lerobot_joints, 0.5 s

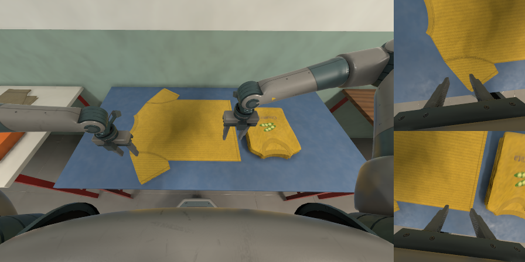R joints 98 38 -117 129 -99 69 -90, 457 -171 168, 0 0 -100, 0 -100 0, 65. L joints 96 66 -124 137 69 -69 75, 390 331 126, 0 0 -100, 1 -100 0, 62. Torso joints 802. Base. Head 0 56. Camera 126 1 715, 56 0 -83, 0 -100 0
{"right_j1.pos": 98.4, "right_j2.pos": 38.5, "right_j3.pos": -117.2, "right_j4.pos": 128.6, "right_j5.pos": -99.0, "right_j6.pos": 69.0, "right_j7.pos": -89.6, "right_grip.pos": 51, "left_j1.pos": 95.9, "left_j2.pos": 65.8, "left_j3.pos": -124.5, "left_j4.pos": 136.7, "left_j5.pos": 69.3, "left_j6.pos": -68.5, "left_j7.pos": 74.8, "left_grip.pos": 49, "t1.pos": 802.0, "forward.pos": 0.0, "left.pos": 0.0, "turn_left.pos": 0.0, "pan.pos": 0.0, "tilt.pos": 56.0}

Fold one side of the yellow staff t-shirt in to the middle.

{"right_j1.pos": 90.2, "right_j2.pos": 41.2, "right_j3.pos": -121.6, "right_j4.pos": 130.1, "right_j5.pos": -111.5, "right_j6.pos": 66.5, "right_j7.pos": -86.4, "right_grip.pos": 48, "left_j1.pos": 86.3, "left_j2.pos": 60.0, "left_j3.pos": -125.4, "left_j4.pos": 139.5, "left_j5.pos": 57.3, "left_j6.pos": -67.5, "left_j7.pos": 87.4, "left_grip.pos": 46, "t1.pos": 802.5, "forward.pos": -0.1, "left.pos": 0.1, "turn_left.pos": 0.0, "pan.pos": 0.2, "tilt.pos": 56.0}
